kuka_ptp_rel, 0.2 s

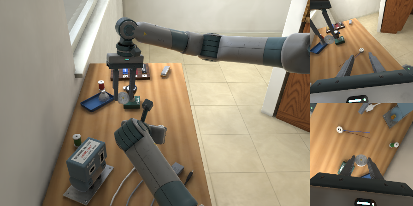R joints 60 51 -40 77 -104 101 -94, 678 -460 957, 9 22 -97, 93 32 16, 49. L joints 52 -6 -50 74 -101 75 -50, 564 -285 941, -23 -78 -58, -96 29 0, 58. Torso joints 723. Camera 582 465 1587, -2 -81 -58, -100 2 1

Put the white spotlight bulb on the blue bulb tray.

R: PTP_REL {A1 3.23, A2 -2.16, A3 -3.85, A4 -3.55, A5 -5.79, A6 -1.32, A7 -7.06}
R: GRIP(38.6)
L: PTP_REL {A1 0.55, A2 0.19, A3 -0.17, A4 0.32, A5 -0.02, A6 0.56, A7 0.47}
